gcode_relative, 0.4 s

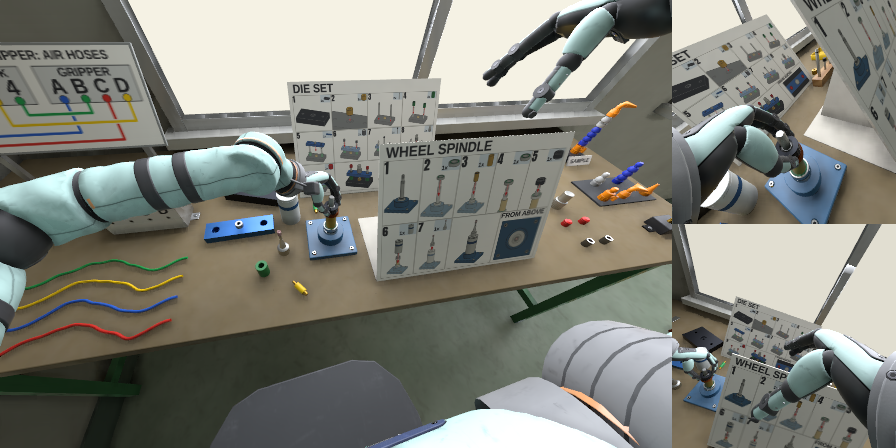R 377 -313 386, 12 46 -88, 97 -26 0, 81, tips 13 -10 103, 18 89 104, 3 90 105. L 468 -115 126, -25 -34 -90, -81 59 0, 23, tips 8 -23 104, 22 -56 105, 7 -60 105. Base. Head -15 44. Camera 145 -24 492, 59 -19 -79, -26 -96 4

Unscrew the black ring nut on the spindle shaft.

T1 G91 G1 X0.0 Y-0.4 Z-0.1
T2 G91 G1 X-0.6 Y-0.5 Z0.5 A0.2 B-0.3 C15.8 S7.9
T2 M100 (thumb) 1.4 -1.2 -1.1
T2 M100 (index) -0.4 0.5 -1.0
T2 M100 (middle) -0.4 0.9 -0.9
